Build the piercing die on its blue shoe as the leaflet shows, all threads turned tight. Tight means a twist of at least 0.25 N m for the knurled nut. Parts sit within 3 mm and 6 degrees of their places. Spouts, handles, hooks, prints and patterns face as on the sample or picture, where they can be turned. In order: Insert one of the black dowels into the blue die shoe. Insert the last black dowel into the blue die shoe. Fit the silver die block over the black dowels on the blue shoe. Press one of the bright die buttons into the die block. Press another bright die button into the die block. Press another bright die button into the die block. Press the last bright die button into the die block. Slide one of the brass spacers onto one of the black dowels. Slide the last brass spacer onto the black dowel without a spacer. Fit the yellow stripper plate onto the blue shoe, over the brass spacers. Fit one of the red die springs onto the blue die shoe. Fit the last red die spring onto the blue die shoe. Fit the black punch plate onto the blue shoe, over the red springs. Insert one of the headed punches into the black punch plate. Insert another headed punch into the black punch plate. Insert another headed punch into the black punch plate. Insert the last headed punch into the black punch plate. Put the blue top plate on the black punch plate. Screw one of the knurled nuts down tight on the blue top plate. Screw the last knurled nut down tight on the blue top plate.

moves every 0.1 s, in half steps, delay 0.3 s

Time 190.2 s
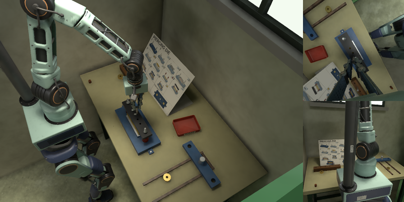C553 R487720408499600501402500479012e421593417

hold
R500504500
R500502500
hold
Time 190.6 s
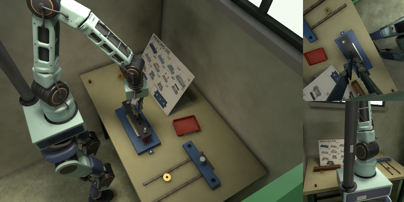C553 R487723407499600500402499479012e424594419

hold
R500506500
R500512500
R500514500
R499514502e511506515
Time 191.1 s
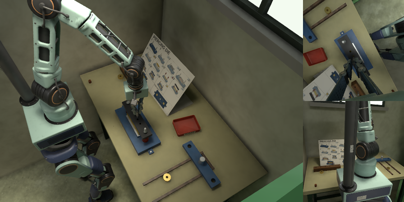C553 R487724407500600500402500479012e425594419

R499512502
R502510501
R501508498
R500508500
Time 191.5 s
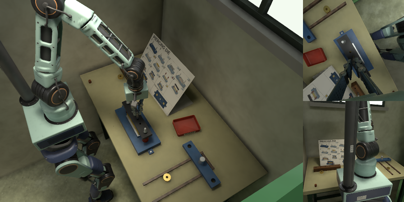C553 R487727407499600500402500479012e427595422

R500506500
R500504500
hold
hold
